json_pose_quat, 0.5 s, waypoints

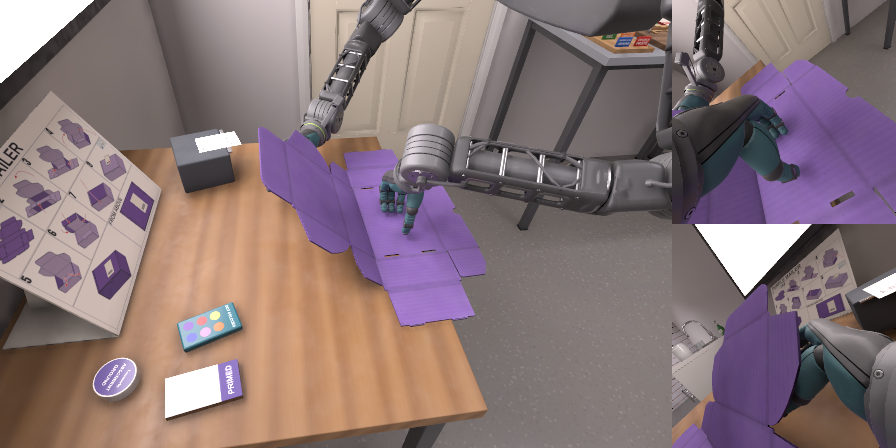R 580 53 790, 9 94 -32, 98 -3 19, 96, tips 14 -8 123, 21 105 124, 4 106 126, -13 107 121. L 410 186 750, 4 9 -100, 22 97 9, 53, tips 15 -13 124, 21 -79 125, 4 -83 125, -12 -81 122. Base. Camera 742 674 1275, -26 -67 -69, -94 34 2
{"right": {"position": [0.580, 0.053, 0.790], "rotation": [0.349, -0.542, -0.603, -0.470], "gripper": 0.096, "thumb": [0.014, -0.008, 0.123], "index": [0.021, 0.105, 0.124], "middle": [0.004, 0.106, 0.126], "ring": [-0.013, 0.107, 0.121]}, "left": {"position": [0.410, 0.186, 0.750], "rotation": [0.013, 0.111, 0.993, 0.045], "gripper": 0.053, "thumb": [0.015, -0.013, 0.124], "index": [0.021, -0.079, 0.125], "middle": [0.004, -0.083, 0.125], "ring": [-0.012, -0.081, 0.122]}, "base": [0.000, 0.000, 0.000]}

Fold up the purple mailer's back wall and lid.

{"right": {"position": [0.578, 0.053, 0.790], "rotation": [0.350, -0.544, -0.602, -0.468], "thumb": [0.019, -0.008, 0.123], "index": [0.021, 0.106, 0.124], "middle": [0.004, 0.106, 0.125], "ring": [-0.013, 0.106, 0.121]}, "left": {"position": [0.406, 0.187, 0.740], "rotation": [0.007, 0.113, 0.992, 0.058], "gripper": 0.057, "index": [0.021, -0.084, 0.125], "middle": [0.004, -0.087, 0.128]}}
